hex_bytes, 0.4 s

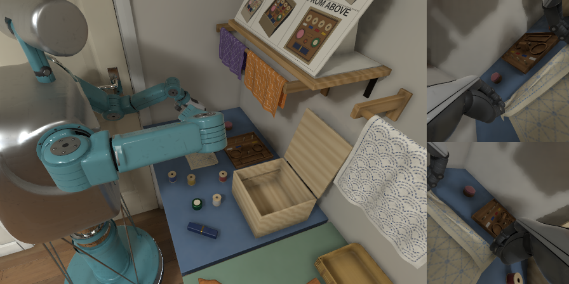R 7 735 778, -6 100 -3, 93 7 35, 0, tips 14 50 120, 22 51 124, 5 55 125. L -66 744 975, -3 100 -1, -94 -3 -34, 0, tips 15 -46 122, 21 -55 125, 5 -51 123. Base. Camera 807, 1 67 75, 100 -2 0

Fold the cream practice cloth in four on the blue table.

7FD73C8818747FF800FFF8008008008008008008008008008038CE8647DE7F57FFFFF800800800800800800800800800800800800
